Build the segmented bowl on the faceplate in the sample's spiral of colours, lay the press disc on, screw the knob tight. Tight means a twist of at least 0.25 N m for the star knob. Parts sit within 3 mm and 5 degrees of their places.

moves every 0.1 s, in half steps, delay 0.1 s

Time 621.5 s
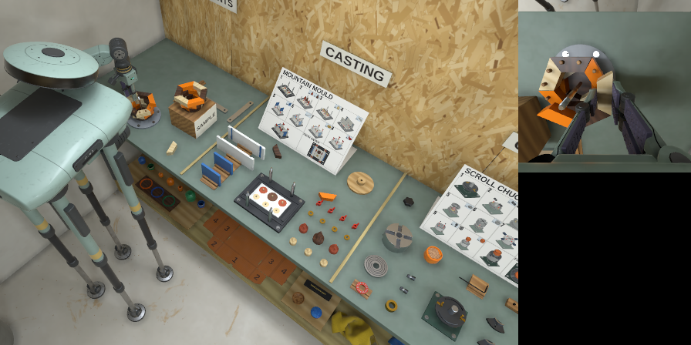C554 R368804575500600500421500561025e288767541

hold
R500496500
R500486500
R500470500
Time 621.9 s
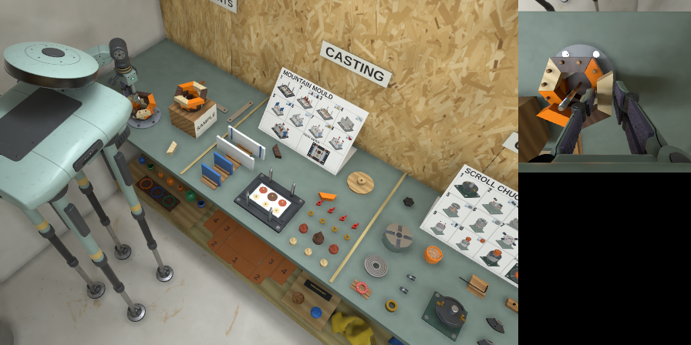C554 R368804575500600500421500561031e288766541

R500452500e507470496
R500446500
R498450501
R500464500
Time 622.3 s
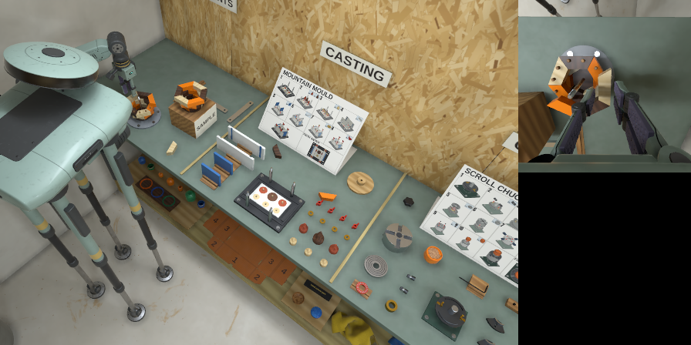C554 R368793575500600501421500561031e290761540

R500476500
R500488500
hold
R500500500
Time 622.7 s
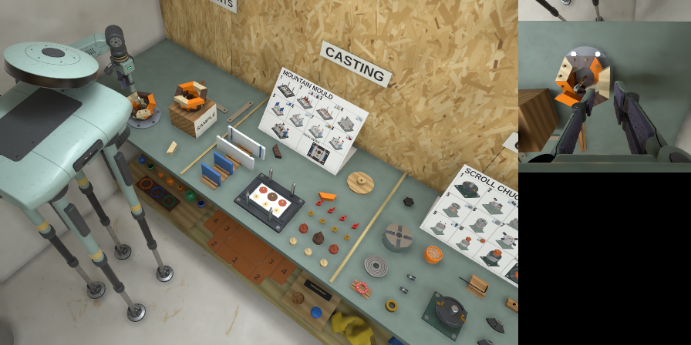C554 R368790575500600500421500561031e290759541

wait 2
B500499500
B499496500
B498492500
B497488500
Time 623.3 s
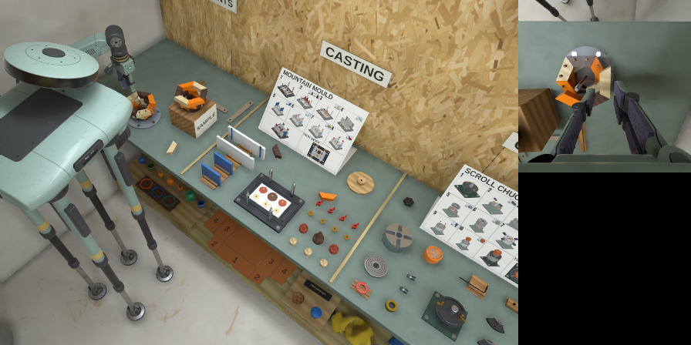C554 R369790574500600500421500561031e292759540

B496484500
B496480500
B495477500
B494473500
